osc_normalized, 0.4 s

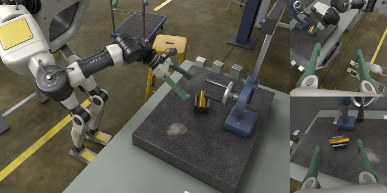R 761 -120 1029, 78 19 -60, 24 -97 0, 124. L 419 30 1257, 32 -60 -73, -93 -35 -11, 124. Camera 958 -894 1694, -33 65 -68, 89 45 0

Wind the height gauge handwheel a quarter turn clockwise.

[0.020, -0.050, 0.044, 0.000, 0.000, -0.055, -0.35, 0.000, 0.000, 0.000, 0.000, 0.000, 0.000, -1.00]
